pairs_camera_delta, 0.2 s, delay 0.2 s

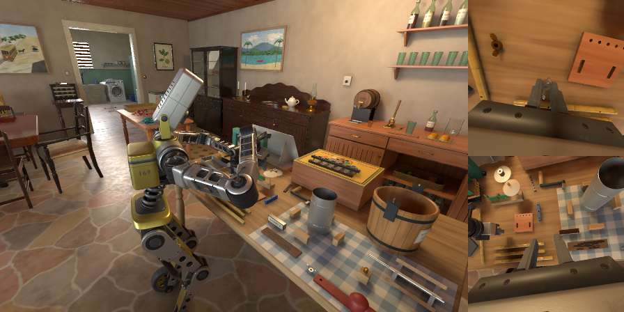R 125 48 1002, 33 66 67, 72 29 -64, 32. L 10 165 1332, 0 92 39, 56 33 -76, 17. Base. Camera 729, 2 -92 -39

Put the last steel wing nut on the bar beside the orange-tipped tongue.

R: position x=+33 y=+60 z=-39 rotation rx=-4.3 ry=-16.8 rz=-3.5 | L: position x=-19 y=-93 z=-4 rotation rx=+5.3 ry=+9.4 rz=-5.2 grip=-17 | base forward=+0 left=+0 turn_left=+0.0
